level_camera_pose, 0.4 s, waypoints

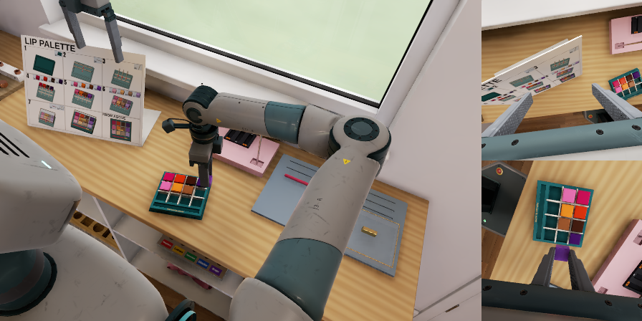R -55 718 554, 1 100 -1, 15 0 99, 28. L -370 496 820, 0 100 0, 89 0 -45, 128. Base. Camera 813, 4 76 65, 100 -6 0
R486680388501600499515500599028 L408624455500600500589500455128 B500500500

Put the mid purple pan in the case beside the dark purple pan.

R480689389500600499516501599000
